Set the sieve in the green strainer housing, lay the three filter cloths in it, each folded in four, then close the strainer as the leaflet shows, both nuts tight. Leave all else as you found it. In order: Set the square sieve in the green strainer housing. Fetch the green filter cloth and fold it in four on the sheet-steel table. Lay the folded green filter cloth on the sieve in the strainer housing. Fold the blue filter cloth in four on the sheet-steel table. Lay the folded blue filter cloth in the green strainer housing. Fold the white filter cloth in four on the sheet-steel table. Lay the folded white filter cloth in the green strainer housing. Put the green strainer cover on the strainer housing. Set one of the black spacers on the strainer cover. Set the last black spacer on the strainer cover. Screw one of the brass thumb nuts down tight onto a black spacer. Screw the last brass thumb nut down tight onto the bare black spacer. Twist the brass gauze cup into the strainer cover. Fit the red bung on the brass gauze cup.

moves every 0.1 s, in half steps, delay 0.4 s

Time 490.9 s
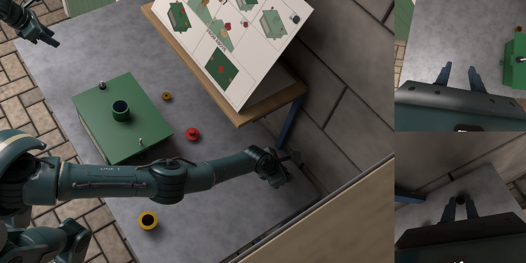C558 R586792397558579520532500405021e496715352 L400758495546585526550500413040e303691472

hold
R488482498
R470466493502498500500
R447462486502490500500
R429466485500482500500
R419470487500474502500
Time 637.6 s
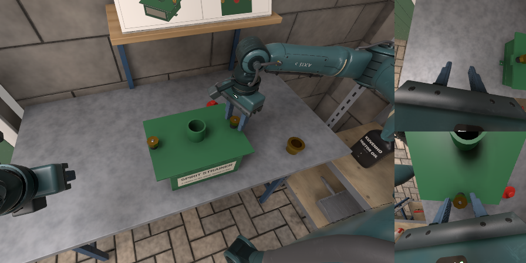C551 R533613350500600499442501581045e608563351 L429604300486585551597500526040e425536200

hold
R500500500500500500495
hold
hold
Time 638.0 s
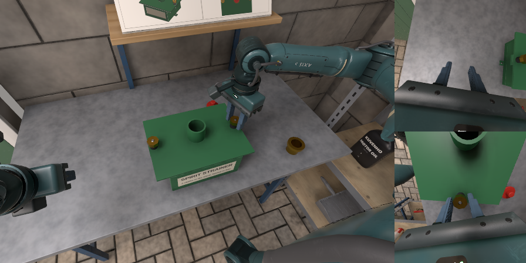C551 R533613350500600499442501581031e608563351 L429604300486585551597500526040e425536200

hold
R500500500500500500495
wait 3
R500500500500518500500
R500500500500550500500
R500500500500572500500
R500500500500578500500
R500500500500578500500
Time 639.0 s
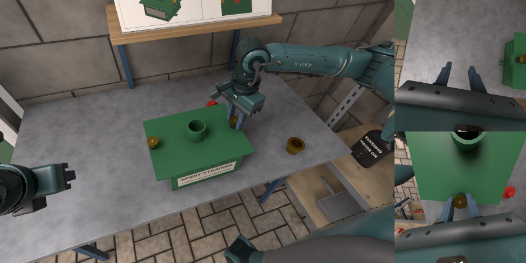C551 R533613350500600499442501581029e608563351 L429604300486585551597500526040e425536200

R500500500500578500500
R500500500500578500500
R500500500500578500500
R500500500500578500500
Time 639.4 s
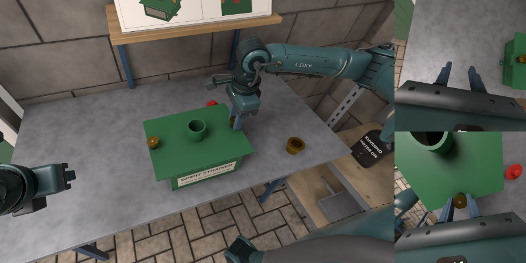C551 R533613350500600499486501599029e608564350 L429604300486585551597500526040e425536200

R500500500498578501500
R500500500498578501500
R500500500500578500500
R500500500500578500500
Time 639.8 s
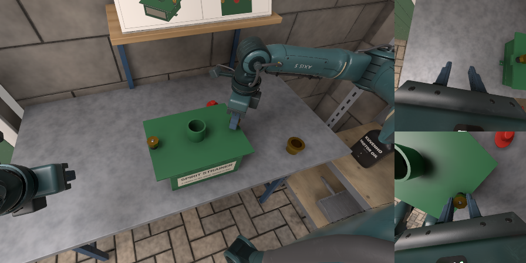C551 R533613350500600500537500593029e608565350 L429604300486585551597500526040e425536200

R500500500498578501500
R500500500498578501500
R500500500498578501500
R500500500498578501500
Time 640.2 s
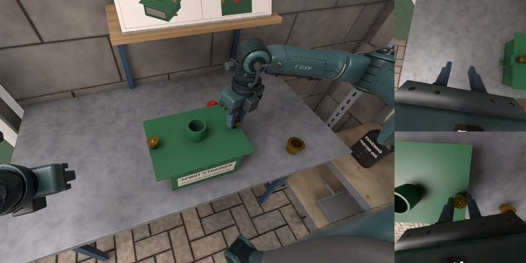C551 R533613350500600500587500550029e608566350 L429604300486585551597500526040e425536200

R500500500499578498500
R500500500499578498500
R500500500500578500500
R500500500500578500500
